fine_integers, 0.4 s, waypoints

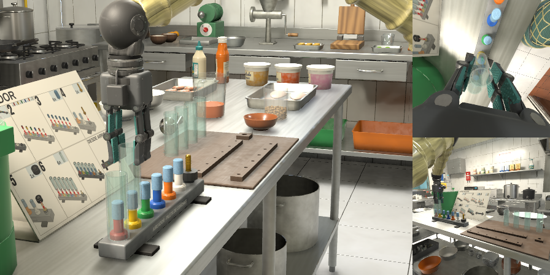R 862 100 1060, -1 0 -100, -92 39 1, 37. Base. Camera 803 1325 1388, -6 -97 -24, -100 7 -1
86203,10045,106023,17238,-26174,-99,3692,0,0,0

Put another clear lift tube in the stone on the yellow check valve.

86187,10004,103157,17184,-26192,-42,0,-51,10,6
